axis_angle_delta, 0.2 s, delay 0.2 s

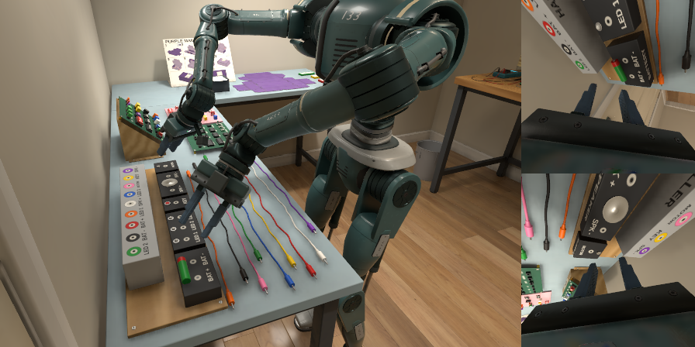R 546 -182 945, 48 -38 -79, 75 65 14, 39. L 540 223 952, 67 26 -70, -66 65 -38, 42. Base. Camera 609 776 1365, -31 -82 -48, -94 35 0

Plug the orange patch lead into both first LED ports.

right position: -4.2 -3.2 -4.0; rotation: -0.22 0.12 -0.97 30.2
left position: -4.2 5.5 -4.5; rotation: 0.13 0.17 0.98 31.1
base: 0.0 0.0 0.0
